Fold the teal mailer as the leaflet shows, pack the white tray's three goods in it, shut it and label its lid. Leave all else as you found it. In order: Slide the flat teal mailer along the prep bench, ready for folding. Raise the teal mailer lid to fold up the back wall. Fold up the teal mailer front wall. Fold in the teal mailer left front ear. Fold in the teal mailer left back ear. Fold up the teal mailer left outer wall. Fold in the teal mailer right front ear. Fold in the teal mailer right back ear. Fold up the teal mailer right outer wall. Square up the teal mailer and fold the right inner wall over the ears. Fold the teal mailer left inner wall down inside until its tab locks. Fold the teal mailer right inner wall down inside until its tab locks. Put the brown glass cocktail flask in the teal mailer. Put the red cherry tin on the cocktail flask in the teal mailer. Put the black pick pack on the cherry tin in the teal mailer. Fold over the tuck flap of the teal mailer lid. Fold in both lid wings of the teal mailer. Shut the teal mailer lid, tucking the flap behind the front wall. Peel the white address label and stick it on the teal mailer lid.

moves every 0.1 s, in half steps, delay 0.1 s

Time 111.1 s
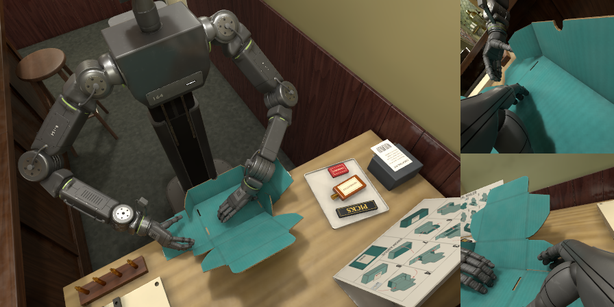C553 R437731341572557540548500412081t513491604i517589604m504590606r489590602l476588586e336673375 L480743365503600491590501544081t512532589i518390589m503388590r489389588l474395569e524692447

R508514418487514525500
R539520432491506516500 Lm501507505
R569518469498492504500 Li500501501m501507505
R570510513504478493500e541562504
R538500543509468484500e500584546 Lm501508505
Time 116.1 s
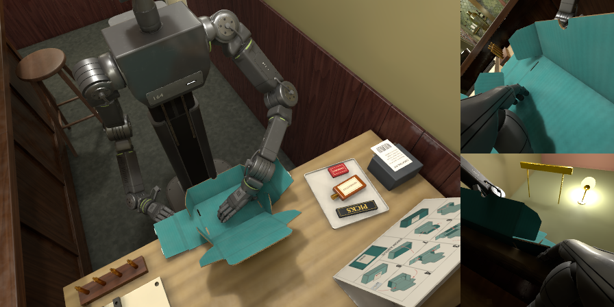C553 R423754362581543461530412465081t513490603i518585605m504589606r489590602l476588586e368708439 L480743365503600491590502544081t513531589i518390590m503389591r489389588l474395569e524692447

R521422507509476514500e428476507 Lt502497504
R528428511508468518500m499502499e419476486
R532438513510464524500e421476466 Li500500501
R534450514509460525500i501507498
R535460512508460527500i501508497 Lt501497503
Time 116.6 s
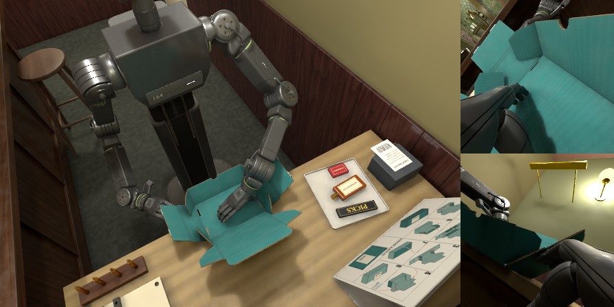C553 R427740363581553476545417466081t513490603i517583606m503590605r489590602l476588586e355704440 L480743365503600491590501544081t513531589i518390589m503389591r489389588l474395569e524692447

R534468509507460529500i501510497 Lm502513505
R534474509507460529500i502509497 Lt501497502
R532480508506460531500i502508497
R528486506504466527500
R518492505501476519500
